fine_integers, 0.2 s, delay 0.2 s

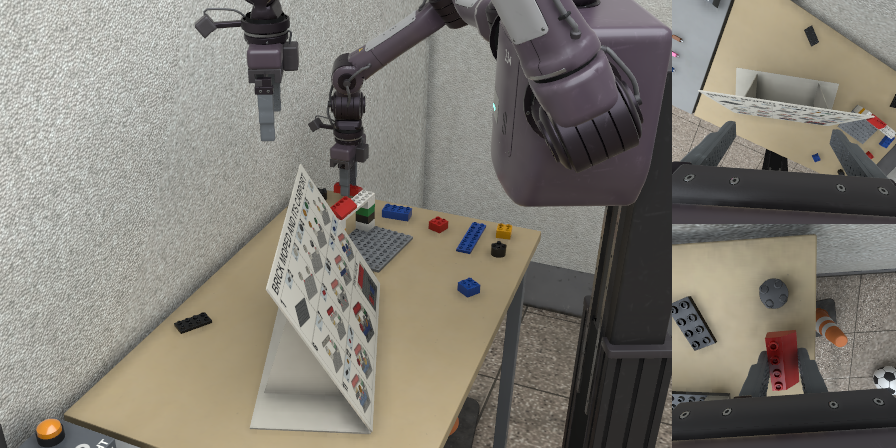R 368 -585 41, 1 -1 -100, -38 -92 0, 31. L 484 -12 445, 0 0 -100, 0 -100 0, 110. Base. Camera 366 1148 902, 2 -87 -48, -100 -1 -1
36821,-58504,4136,30781,-6088,100,3087,48396,-1184,44508,-31386,13,49,11000,0,0,0

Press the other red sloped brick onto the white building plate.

36171,-54225,10306,28599,-12966,-10,57,48322,-1149,44547,-31398,14,26,11000,-13,10,2
